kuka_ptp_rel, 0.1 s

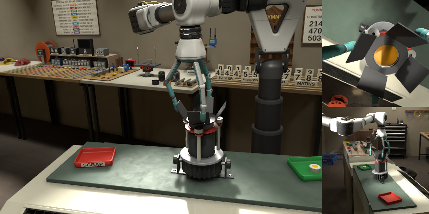R joints 70 61 -67 109 82 -98 -37, 545 -352 1074, 0 0 -100, 14 99 0, 126, tips 0 -41 199, 74 42 200, -73 41 199. Torso joints 496. Base. Camera 1385 -335 1364, -94 -12 -32, -11 99 -5

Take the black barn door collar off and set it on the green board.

PTP_REL {A1 0.00, A2 -0.02, A3 0.01, A4 0.03, A5 -0.01, A6 -0.03, A7 0.05}
GRIP(49.2)
SET_thumb({thumb_x 0.0, thumb_y 10.1, thumb_z -3.6})
SET_index({index_x -16.3, index_y -9.8, index_z -2.0})
SET_middle({middle_x 15.5, middle_y -9.0, middle_z -2.2})
